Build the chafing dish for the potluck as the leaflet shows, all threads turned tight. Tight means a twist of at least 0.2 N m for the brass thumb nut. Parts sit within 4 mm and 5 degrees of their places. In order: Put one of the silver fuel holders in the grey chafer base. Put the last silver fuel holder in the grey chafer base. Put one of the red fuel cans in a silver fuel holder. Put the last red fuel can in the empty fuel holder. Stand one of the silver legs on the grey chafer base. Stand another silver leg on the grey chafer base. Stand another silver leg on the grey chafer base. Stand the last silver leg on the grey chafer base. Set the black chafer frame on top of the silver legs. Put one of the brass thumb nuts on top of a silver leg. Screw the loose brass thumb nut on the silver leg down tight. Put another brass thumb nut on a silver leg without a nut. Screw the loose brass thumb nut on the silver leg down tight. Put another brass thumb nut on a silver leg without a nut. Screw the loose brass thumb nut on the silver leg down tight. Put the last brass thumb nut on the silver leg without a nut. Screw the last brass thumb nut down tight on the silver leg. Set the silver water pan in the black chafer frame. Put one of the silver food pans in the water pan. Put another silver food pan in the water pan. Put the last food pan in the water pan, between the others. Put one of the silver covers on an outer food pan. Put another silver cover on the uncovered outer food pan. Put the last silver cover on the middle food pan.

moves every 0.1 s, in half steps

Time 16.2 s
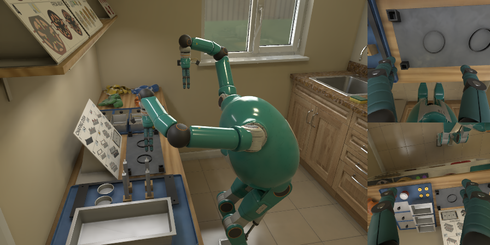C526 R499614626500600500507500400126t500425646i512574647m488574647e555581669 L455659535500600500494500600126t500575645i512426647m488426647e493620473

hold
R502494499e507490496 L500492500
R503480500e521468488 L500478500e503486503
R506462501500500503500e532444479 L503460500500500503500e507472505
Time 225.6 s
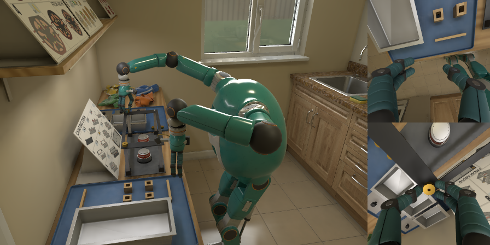C526 R415646603499600500463499407025t500478645i512521646m488520646e480583640 L492642454500600500510500599057t500538645i512463647m488463647e555590414

R498500501501390502500
R498500501500390500500t500499500
R498502501500390500500
R499500498501388502500
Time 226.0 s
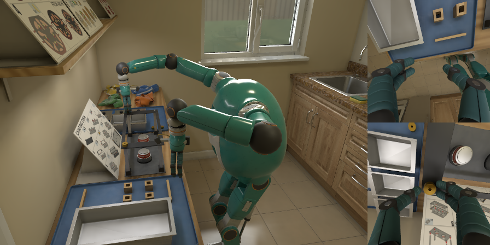C526 R414646603500600499544499410029t500476645i512523647m488522647e479586641 L492642454500600500510500599057t500538645i512463647m488463647e555590414

R499500498501388502500
R499500498501388502500
R499500498501390502500
R499500498501390502500
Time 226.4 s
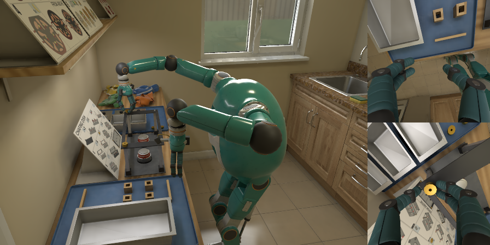C526 R414646603500600500596500472029t500476645i512523647m488522647e479588641 L492642454500600500510500599057t500538645i512463647m488463647e555590414

R500500497500388500500e499500498
R502500499500388500500
R502498499501388502500
R500498500500390503500
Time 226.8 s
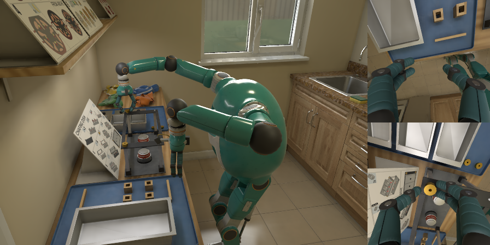C526 R414646602500600500585500553029t500476645i512523647m488522647e478589641 L492642454500600500510500599057t500538645i512463647m488463647e555590414

R500500500500390500500
R502500499500390500500
R502500499500388500500
R501500502501388502500
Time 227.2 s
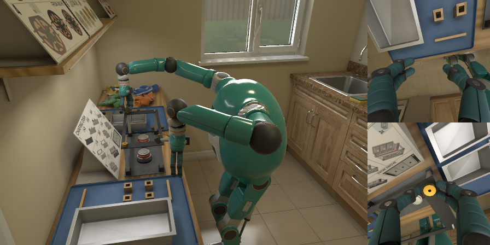C526 R414646602500600500517500598029t500476645i512523647m488522647e478591641 L492642454500600500510500599057t500538645i512463647m488463647e555590414

R502500499501388502500
R502500499500390500500e503498500
R500500500500388500500
R501498502498388501500
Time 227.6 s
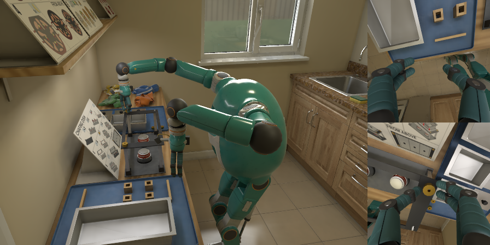C526 R415646602500600500438500579029t500476645i512523647m488522647e478591641 L492642454500600500510500599057t500538645i512463647m488463647e555590414

R501502502500390500500
R500500503501390502500
R501500502501388502500
R501500502500388500500
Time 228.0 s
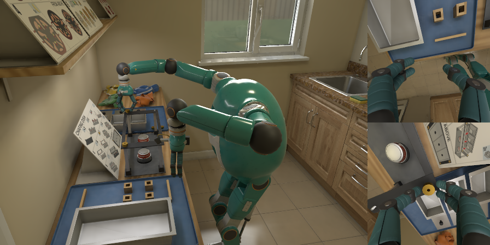C526 R415646603500600501400500507029t500476645i512523647m488522647e478593642 L492642454500600500510500599057t500538645i512463647m488463647e555590414

R500500500500390500500
R500502500500420500500
R500500500500462500500
hold
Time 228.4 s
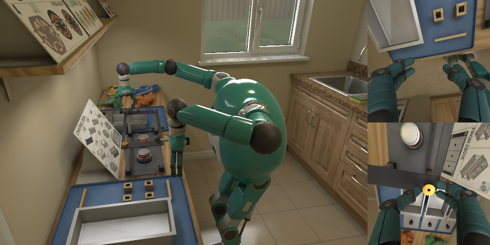C526 R415646603500600500408500461029t500476645i512523647m488522647e478594643 L492642454500600500510500599057t500538645i512463647m488463647e555590414

hold
Ri500499500m500499500
Rt500504500i500495500m500495500
hold
R503500500500502500500t500504500i500495500m500495500
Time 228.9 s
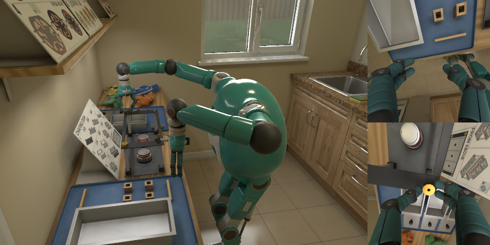C526 R415646603500600500408500461022t500479645i512519647m488519647e478594643 L492642454500600500510500599057t500538645i512463647m488463647e555590414

Rt500504500i500495500m500495500
R500500500500502500500t500504500i500495500m500495500
R500500500500510500500t500499500i500498500m500499500
R500500500500546500500t500510496i500492497m500492497
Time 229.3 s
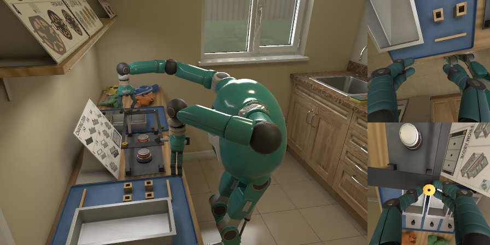C526 R415646603500600500405500469020t500480646i512516647m488517647e478594643 L492642454500600500510500599057t500538645i512463647m488463647e555590414

R502500499500584500500t500521490i500484493m500483493e503490500
R500500497499604498500t500530484i500478489m500477489
R500500497499610498500
R502498496500612500500t500528486i500477490m500478490
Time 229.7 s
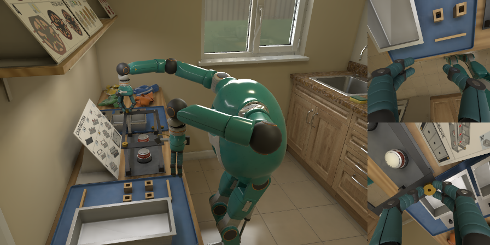C526 R415646602500600500410500544015t500483644i512515646m488515646e478593642 L492642454500600500510500599057t500538645i512463647m488463647e555590414

R501498494500612500500t500527486
R499498496499610498500
R499498496499610498500e501488494
R499498496500612500500
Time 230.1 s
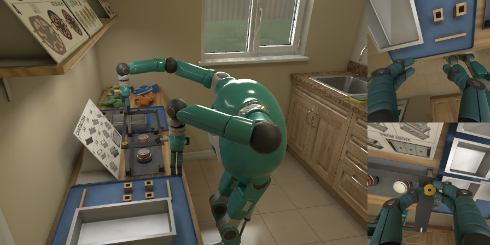C526 R415646602500600500472500596015t500483644i512515646m488515646e478592642 L492642454500600500510500599057t500538645i512463647m488463647e555590414

R497498497500612500500
R497498497499612498500
R497498497499612498500
R497498497499610498500
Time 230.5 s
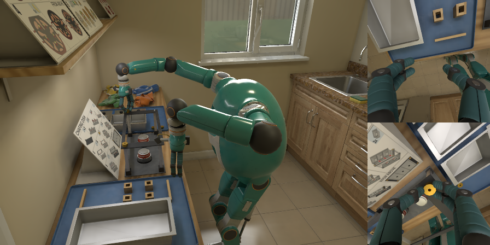C526 R415646602501600500553499585015t500483644i512515646m488515646e478590641 L492642454500600500510500599057t500538645i512463647m488463647e555590414

R497498497500610500500
R496498498500612500500
R496498498498612501500e502488496
R497498500498612501500
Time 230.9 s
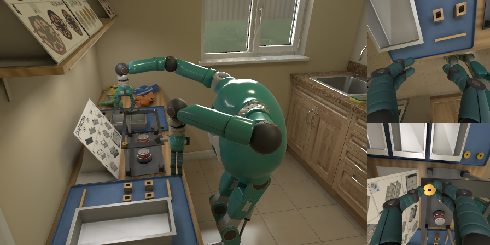C526 R414646602500600500598500518015t500483644i512515646m488515646e478589640 L492642454500600500510500599057t500538645i512463647m488463647e555590414

R498498501500612500500
R498500501499610498500
R498498501499610498500
R500498503500612500500
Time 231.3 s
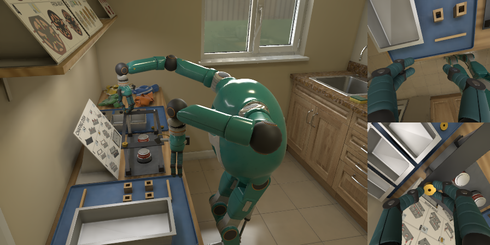C526 R414646602501600500579499439015t500483644i512515646m488515646e478588640 L492642454500600500510500599057t500538645i512463647m488463647e555590414

R501498502500612500500
R501498502500612500500e506482501
R501500502500612500500
R501498502500610500500
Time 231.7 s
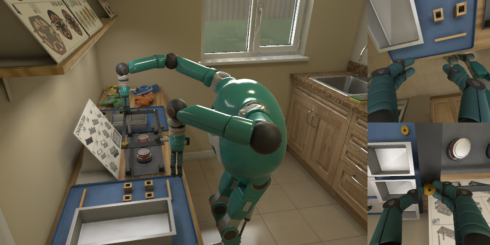C526 R414646603500600500508500400014t500483644i512515646m488515646e479585640 L492642454500600500510500599057t500538645i512463647m488463647e555590414

R503498500500612500500
R503500500500612500500
R503498500499604498500
R503498500499564498500
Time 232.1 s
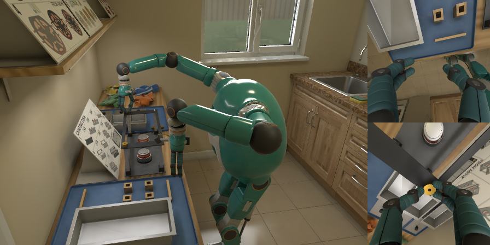C526 R415646603500600500436500423014t500483644i512515646m488515646e480583640 L492642454500600500510500599057t500538645i512463647m488463647e555590414

R500498500500524500500
hold
hold
hold
Ri500476489
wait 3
R502498499t500514494i500487495m500489496
R500496497500498500500t500499500i500499500m500499500
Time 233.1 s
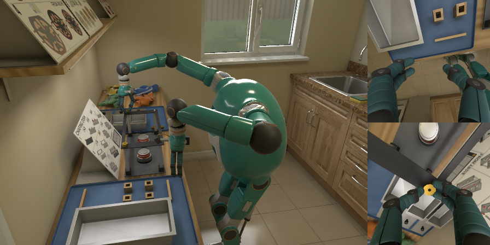C526 R415646603500600500433499426015t500483644i512515646m488515646e480583640 L492642454500600500510500599057t500538645i512463647m488463647e555590414

Rt500499500i500501500m500501500
R500498497500490500500t500498500i500503500m500503500
R500500500500454500500t500498500i500504500m500504500
R500500500500414500500t500498500i500504500
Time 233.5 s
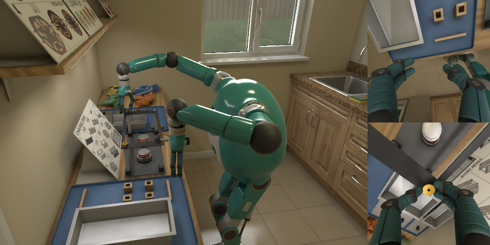C526 R415646602500600499445499416021t500479645i512518647m488518647e480583640 L492642454500600500510500599057t500538645i512463647m488463647e555590414

R498500501501396502500
R498500501501390502500
R498502501501388502500i500502500m500502500
R500500500500388500500i500502500m500503500e499504498
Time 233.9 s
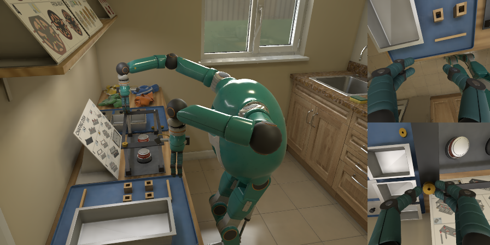C526 R414646603500600500523500403025t500478645i512521647m488520647e479586641 L492642454500600500510500599057t500538645i512463647m488463647e555590414

R499500498501390502500t500499500i500502500
R499498498501390502500
R500502500501388502500t500498501m500501500
R499500498500388500500
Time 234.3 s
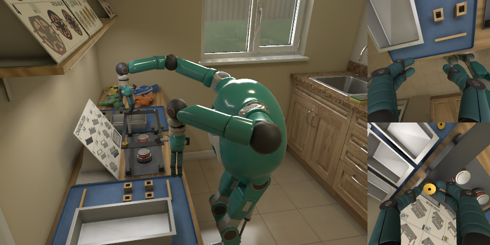C526 R414646602500600500587500452028t500477645i512523647m488522647e479587641 L492642454500600500510500599057t500538645i512463647m488463647e555590414

R499500498500390500500
R500500497501390502500
R502500499501388502500
R502500499500388500500e501502502
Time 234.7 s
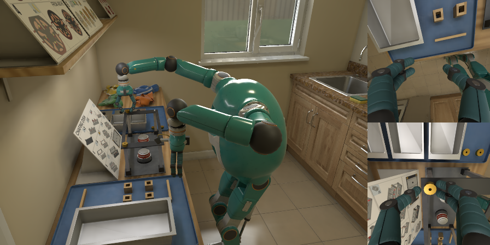C526 R414646602500600500595500532030t500476646i512523647m488523647e478590641 L492642454500600500510500599057t500538645i512463647m488463647e555590414

R502500499500388500500
R499498498500390503500
R500500500500390503500
R502500499500388500500
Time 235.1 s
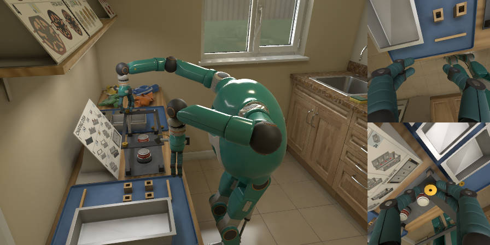C526 R414646602500600500540500592030t500476646i512523647m488523647e478590641 L492642454500600500510500599057t500538645i512463647m488463647e555590414

R503500500500388500500
R501500502500390500500
R501500502501390502500
R500500500501390502500e501500502
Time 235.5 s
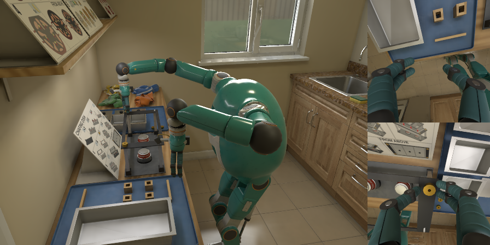C526 R415646602500600500459500591030t500476646i512523647m488523647e478592642 L492642454500600500510500599057t500538645i512463647m488463647e555590414

R500500500500388500500
R501500502500388500500
R501500502500390500500
R501500502498390501500
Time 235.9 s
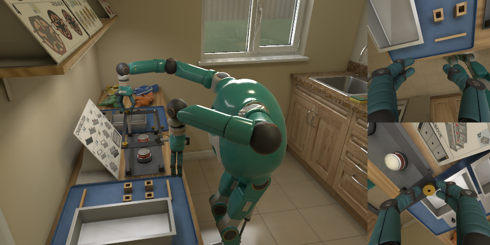C526 R415646602500600500405500530030t500476646i512523647m488523647e478593642 L492642454500600500510500599057t500538645i512463647m488463647e555590414

R500500500498388501500
R500500503501396502500
R500500500501436502500
R500500500500476500500
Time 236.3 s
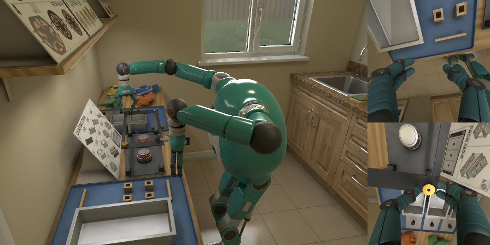C526 R415646602500600500407500463030t500476646i512523647m488523647e478595643 L492642454500600500510500599057t500538645i512463647m488463647e555590414

hold
hold
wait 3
R500502500
hold
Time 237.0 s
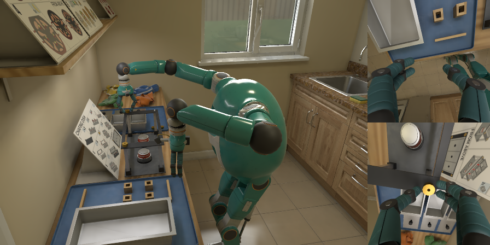C526 R415646602500600500408500461030t500476646i512523647m488523647e478595643 L492642454500600500510500599057t500538645i512463647m488463647e555590414

hold
hold
Rt500506500i500494500m500494500e503492500
R501500502500502500500
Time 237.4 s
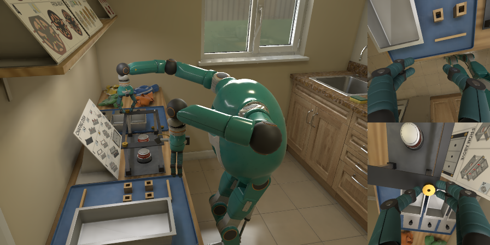C526 R415646602500600500408500461025t500478646i512521647m488521647e478594643 L492642454500600500510500599057t500538645i512463647m488463647e555590414

Rt500506500
R500500500500502500500t500506500i500494500m500494500
R500500500500502500500t500501500i500494500m500494500
R500500500500510500500t500506497i500496498m500496498
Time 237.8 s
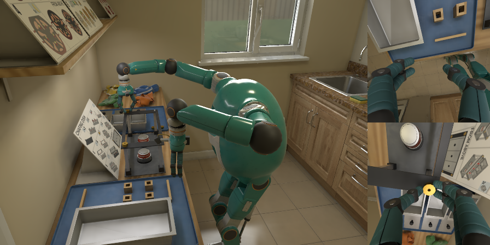C526 R415646602500600500407500463018t500480647i512516648m488516648e478594643 L492642454500600500510500599057t500538645i512463647m488463647e555590414

R502500499500546500500t500518492i500488495m500488495
R502500499500584500500t500529485i500481491m500480491
R500500497499604498500t500531483i500478489m500477489
R500500497499610498500t500530484i500477489m500476489
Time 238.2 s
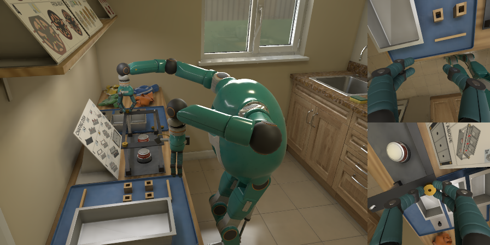C526 R415646602500600500403500525015t500484645i512515646m488516646e478593643 L492642454500600500510500599057t500538645i512463647m488463647e555590414

R502498496500612500500
R501498494500610500500
R499498496499610498500e499490493
R499498496499612498500
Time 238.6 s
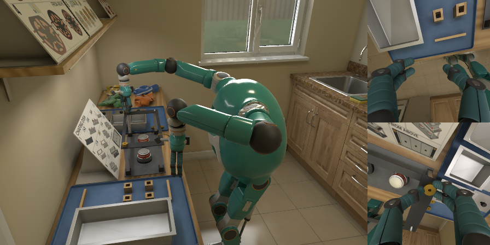C526 R415646602500600500453500588015t500484645i512515646m488516646e478592642 L492642454500600500510501599057t500538645i512463647m488463647e555590414

R498498494499612498500
R498498494499612498500
R496498495499610498500
R497498497500610500500
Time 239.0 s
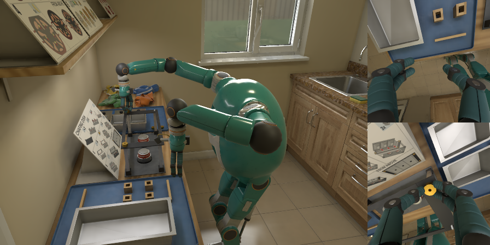C526 R415646602500600500534500594015t500484645i512516646m488516646e478591641 L492642454500600500510500599057t500538645i512463647m488463647e555590414

R497498497500612500500e500488497
R497498497499612498500
R497498497497610500500
R497498497498610501500
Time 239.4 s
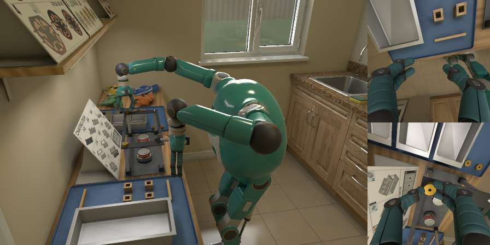C526 R414646602500600500593500538014t500484645i512516646m488515646e478590641 L492642454500600500510500599057t500538645i512463647m488463647e555590414

R499498498500610500500
R499498498500612500500
R499498498500612500500
R499498498499610498500e505486496
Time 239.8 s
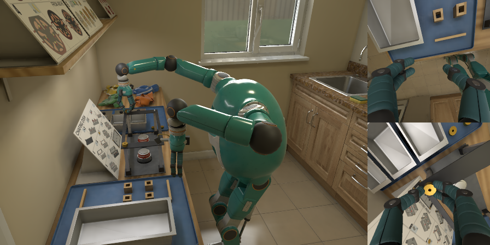C526 R414646602501600500590500457014t500484645i512516646m488515646e478588640 L492642454500600500510500599057t500538645i512463647m488463647e555590414

R499498498497610500500
R500498500500612500500
R502498499500612500500
R502498499500612500500
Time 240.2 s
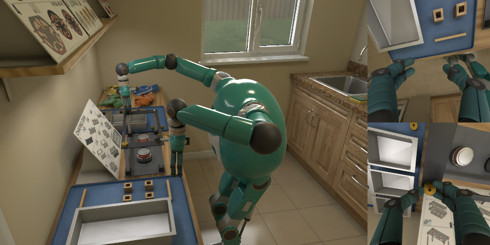C526 R414646603500600500528500404014t500484645i512516646m488515646e479586640 L492642454500600500510500599057t500538645i512463647m488463647e555590414

R502498499500610500500
R502498499500610500500
R503498497499612498500
R504498499499604498500
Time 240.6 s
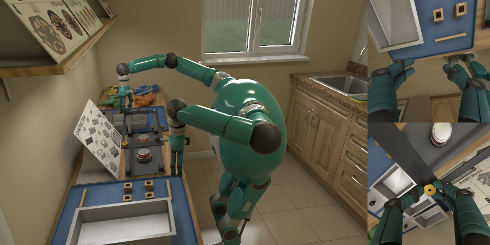C526 R415646603500600500449500414014t500484645i512516646m488515646e479584640 L492642454500600500510500599057t500538645i512463647m488463647e555590414

R502498499500566500500
hold
hold
hold
R500498497t500515494i500488496m500488496
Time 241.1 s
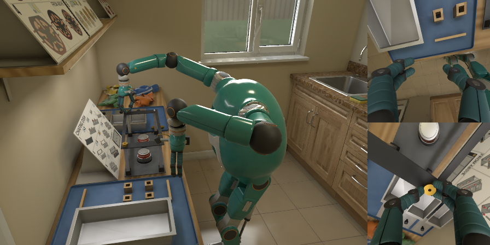C526 R415646603500600500433500426015t500484645i512516646m488515646e480584640 L492642454500600500510500599057t500538645i512463647m488463647e555590414

R502498496t500499500i500499500m500499500
R502498496500498500500t500499500i500501500m500501500
R500500497500490500500t500498500i500503500m500503500
R499500498500452500500t500498499i500504499m500504499e500498497
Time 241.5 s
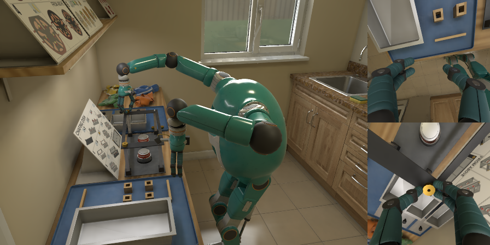C526 R415646602500600500439500421021t500480646i512517647m488518647e480584640 L492642454500600500510500599057t500538645i512463647m488463647e555590414

R500500500500410500500t500496500i500506500m500506500
R498500501501390502500t500496499m500505500
R497502503501386502500t500496499
R498502501500384500500t500499500
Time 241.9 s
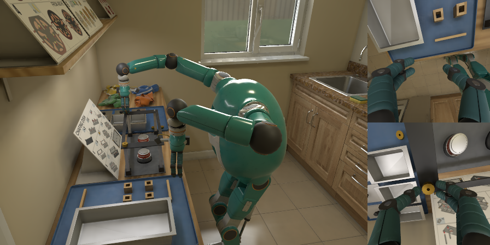C526 R414646602500600500516500401030t500475645i512522646m488523647e479585640 L492642454500600500510500599057t500538645i512463647m488463647e555590414

R500500500500384500500
R499500498501384502500
R497500500501384502500
R499500498500384500500
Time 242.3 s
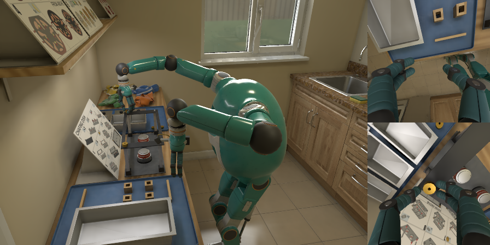C526 R414646602500600500586500449030t500476645i512522646m488523647e479588640 L492642454500600500510500599057t500538645i512463647m488463647e555590414

R500500500500384500500e500502500
R500500497500382503500
R500498497500384503500
R502500499501384502500
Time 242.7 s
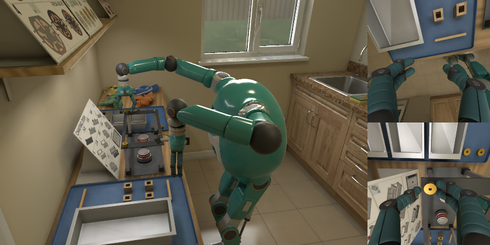C526 R414646602500600500594500533030t500476645i512522646m488523647e478589641 L492642454500600500510500599057t500538645i512463647m488463647e555590414

R500500500501384502500
R502500499500384500500
R502500499500384500500
R500500500501384502500
